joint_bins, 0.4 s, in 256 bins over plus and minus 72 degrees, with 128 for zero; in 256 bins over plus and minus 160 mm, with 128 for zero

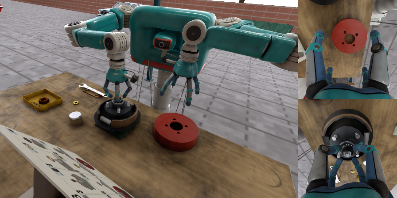R joints 72 28 -65 96 76 -96 134, 426 -60 156, 0 -1 -100, 57 -82 0, 40, tips 0 -26 123, 27 0 123, 0 27 123, -27 0 123. L joints 74 56 -63 125 -89 94 -58, 358 181 220, -1 0 -100, -78 -63 1, 126, tips 0 73 123, 72 0 123, 0 -72 123, -73 0 123. Torso joints 492. Base. Camera 872 271 488, -78 -33 -53, -44 89 9

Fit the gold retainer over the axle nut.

129 132 130 131 130 127 120 80 128 128 128 128 128 128 128 128 128 128 128 128 128 128 128 128 128 128 128 255 128 128 128 128 128 128 128 128 128 128 128 128 128 128 128 128
